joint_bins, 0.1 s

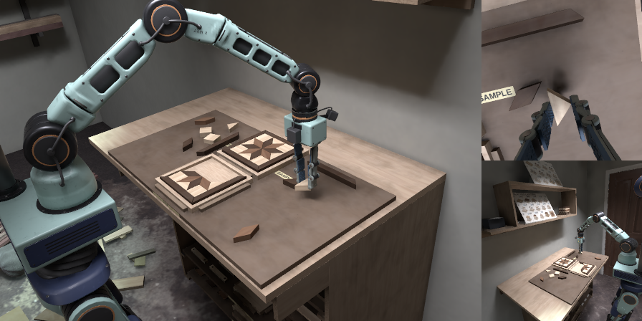R joints 16 49 -11 78 10 53 -30, 577 -232 82, 0 -1 -100, 2 -100 1, 30. Torso joints 439. Base. Camera -132 -950 736, 49 71 -50, 78 -61 -10

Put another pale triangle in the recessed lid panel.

120 118 128 147 128 118 135 41 128 128 128 128
